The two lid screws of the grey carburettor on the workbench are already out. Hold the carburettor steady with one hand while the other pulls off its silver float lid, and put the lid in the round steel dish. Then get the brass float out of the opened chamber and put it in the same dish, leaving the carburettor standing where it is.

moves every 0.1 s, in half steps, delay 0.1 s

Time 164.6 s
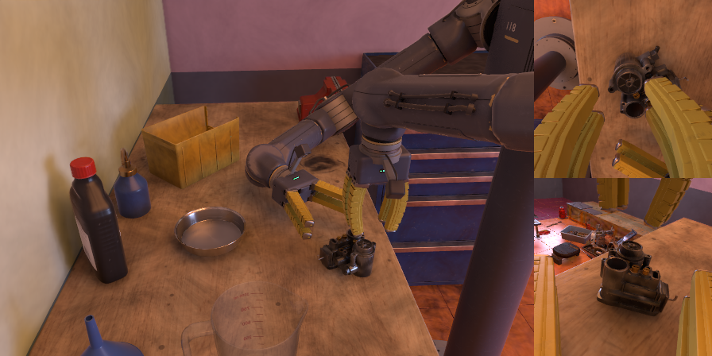C530 R531634434560514421421495439110e546623552 L544622418500600500401500483041e585539345

R495526477519512506500 L491514499
R497510490 L497506499500500500500
R497502499503502503500
hold
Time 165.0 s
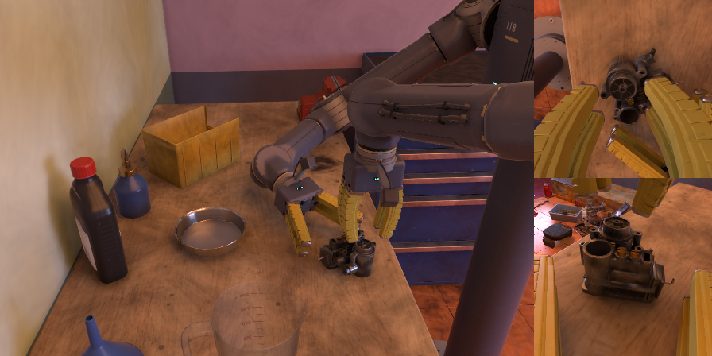C530 R531639430554525419417500445110e545622551 L542625417500600500401500483041e584541346

hold
R501502497
R508506491500498500500 L501504502
R515510482 L501510502
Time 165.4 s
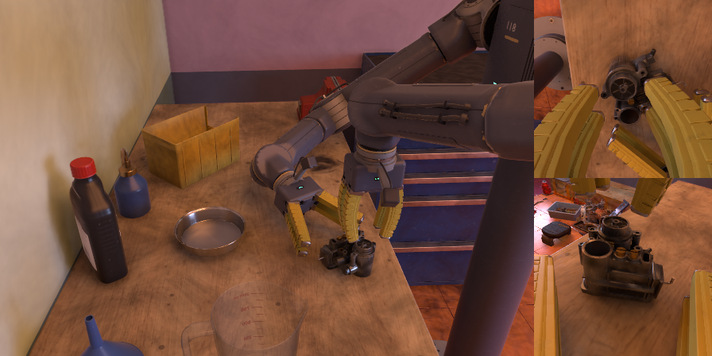C530 R531639430553526419417500445110e544621551 L542625417500600500401500483041e584541346

R520514472 L501516502
R523514467 L500518500500498500500
R520512470 L500516500
R514508479 L502512499
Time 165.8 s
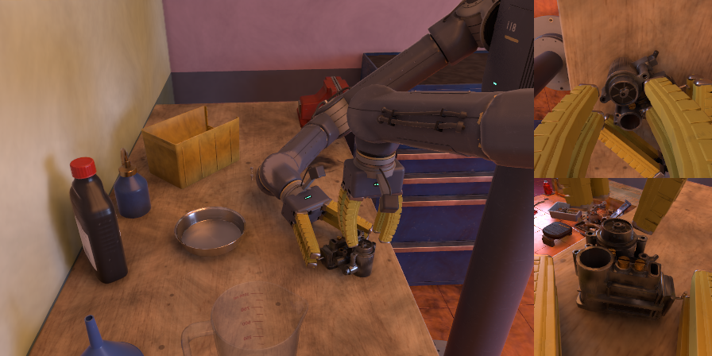C530 R535642424554526420417500444110e546623547 L542628418500600500402500482041e583543346

R507504489
L500502500
R500500500500498500500
R500500500500498500460
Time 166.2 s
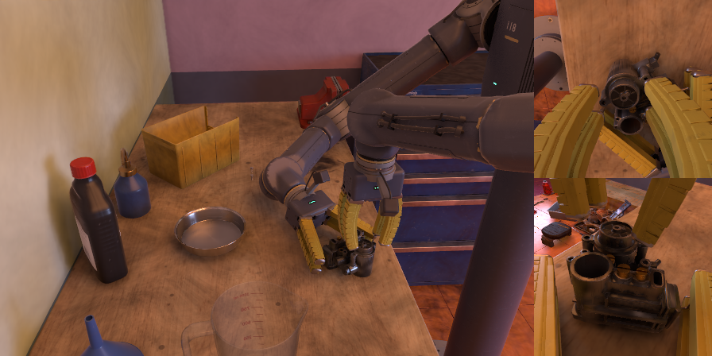C530 R536642422554526420417500444110e546624545 L543629418500600500402500483041e583544346

R500498500500500500460
R500498500500500500460
hold
R500500500500500500460
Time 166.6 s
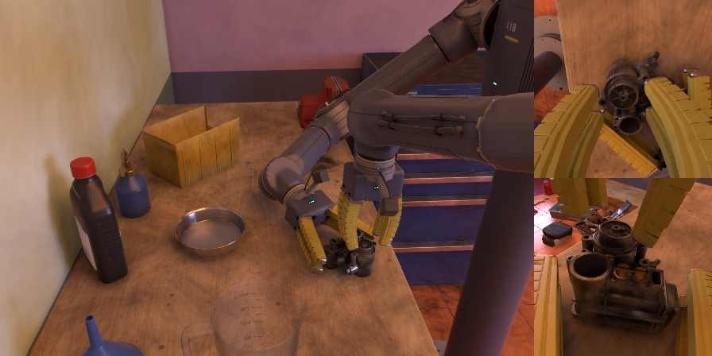C530 R536642422554526420417500444100e546624544 L543629418500600500402500483041e583544346

R500500500500500500460
R500500500500500500490
R500500500500500500490
R500500500500500500490
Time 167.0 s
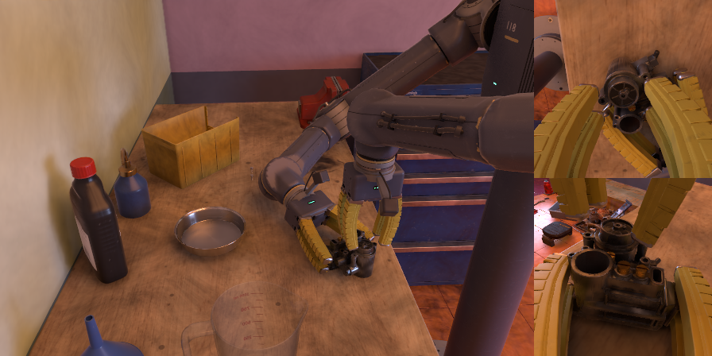C530 R536642422554526420417499444087e546624544 L543629418500600500402500483041e583544346

hold
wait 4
L501510497
R500502500 L501520497
R500504500 L501524497
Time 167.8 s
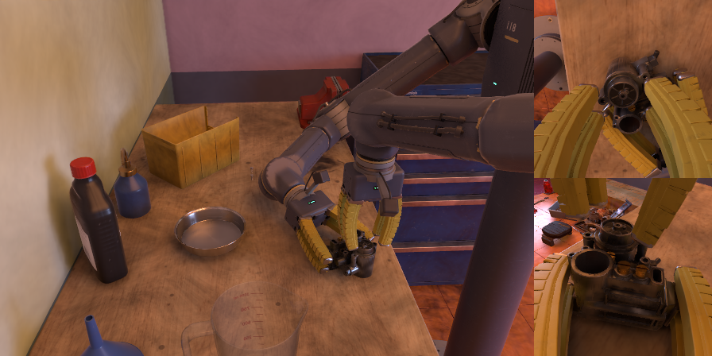C530 R536643422554526420417499444087e546624544 L543630417500600500402500483041e583545346

L499520498
R500504500501500497500
L500504500
hold
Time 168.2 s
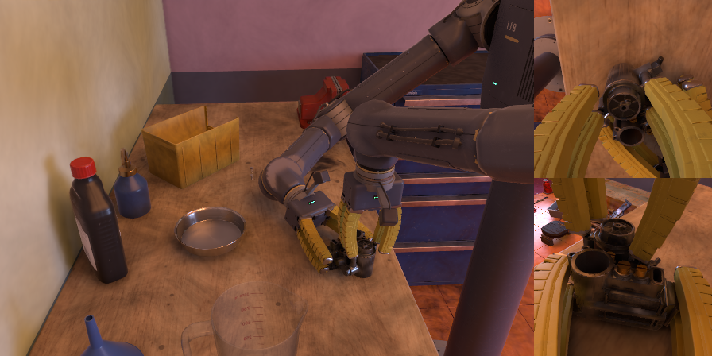C530 R536643422554526420417498444087e546624544 L543634417500600500402500483041e583547346

L500504500500500500490
L500504500500500500490
L500502500500500500490
hold
hold
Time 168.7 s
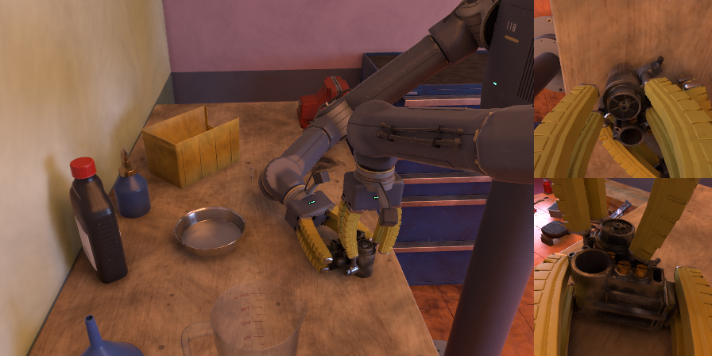C530 R536643422554526420417498444087e546624544 L543634417500600500402500483041e583547346

L498502501500500500466
hold
hold
L500502500
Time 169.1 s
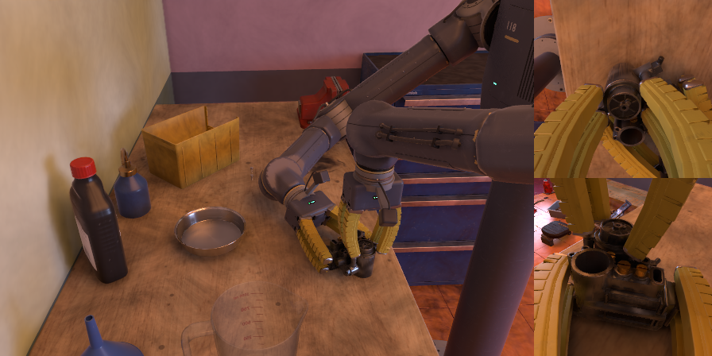C530 R536643422554526420417499444087e546624544 L543634417500600500402501483033e583547346

hold
hold
hold
hold
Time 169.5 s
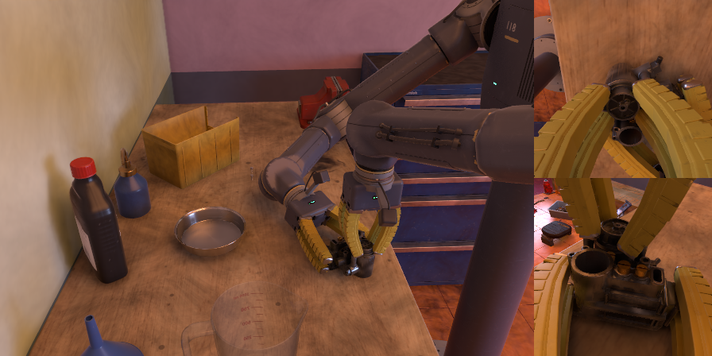C530 R536643422554526420418498443087e546624544 L543634417500600500401500483018e583547346

hold
R500500500500500500500 L500500500
hold
hold
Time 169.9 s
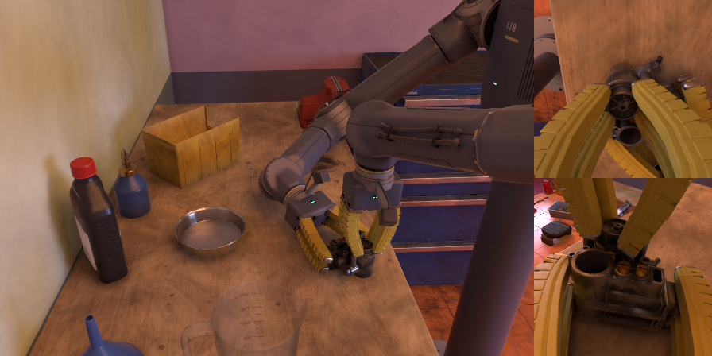C530 R536643422554526420418498443087e546624544 L543634417500600500402500483017e583547346

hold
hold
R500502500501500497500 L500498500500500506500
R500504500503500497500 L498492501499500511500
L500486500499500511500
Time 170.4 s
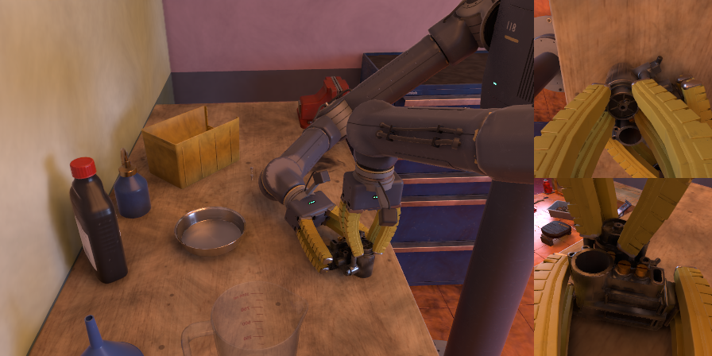C530 R536643422554526420418498443087e546624544 L543634417499600500402499483017e583547345

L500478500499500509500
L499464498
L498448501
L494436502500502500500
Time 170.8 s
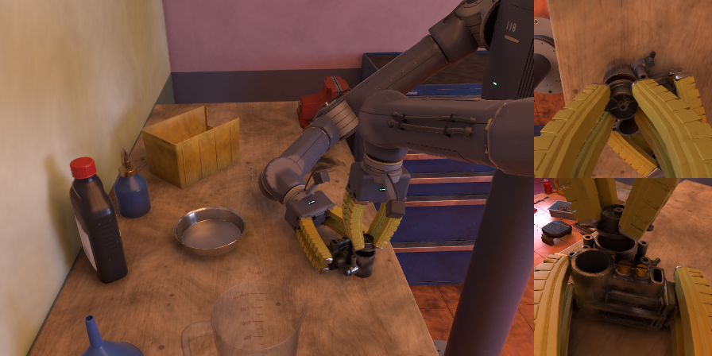C530 R536643422554526420418499443087e546624544 L543629417492600499402492483019e585544344

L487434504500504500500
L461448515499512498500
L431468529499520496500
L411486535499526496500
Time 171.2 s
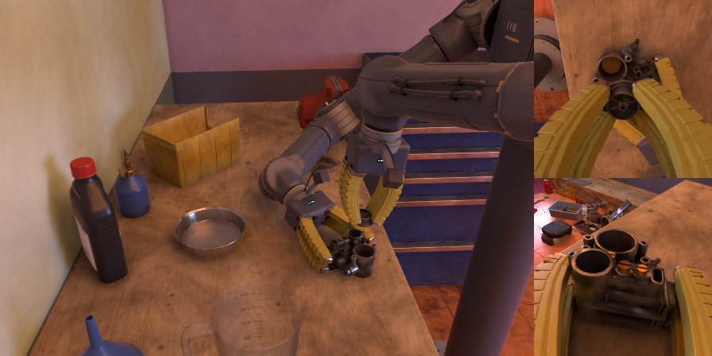C530 R536643422554526420418499443087e546624544 L539616419492600500401492487019e585536346

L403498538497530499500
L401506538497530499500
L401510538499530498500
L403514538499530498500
